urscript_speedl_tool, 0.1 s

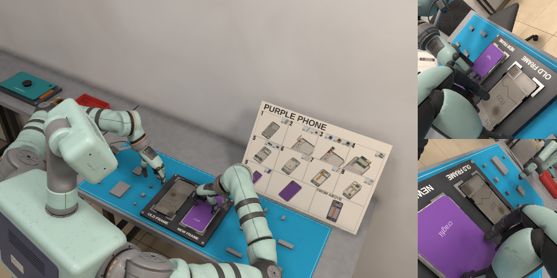R 30 1019 844, 1 100 0, -87 1 49, 31, tips 13 9 105, 13 69 105, 5 36 63. L -132 968 912, 0 100 0, -87 0 49, 35, tips 13 -7 104, 13 -72 105, 5 -36 63. Base. Camera 1053, 3 66 75, 100 -4 0

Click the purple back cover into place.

speedl(in_tool([-0.004, -0.007, 0.022, 0.00, 0.00, 0.00]), a=5) # right
rq_move(155) # right
set_thumb([0.000, 0.000, 0.000]) # right
set_index([0.000, 0.000, 0.000]) # right
set_middle([0.000, 0.000, 0.000]) # right
speedl(in_tool([0.000, 0.000, 0.000, 0.00, 0.00, 0.00]), a=5) # left
rq_move(143) # left
set_thumb([0.000, 0.000, 0.000]) # left
set_index([0.000, 0.000, 0.000]) # left
set_middle([0.000, 0.000, 0.000]) # left
set_base([0.000, 0.000, 0.00])
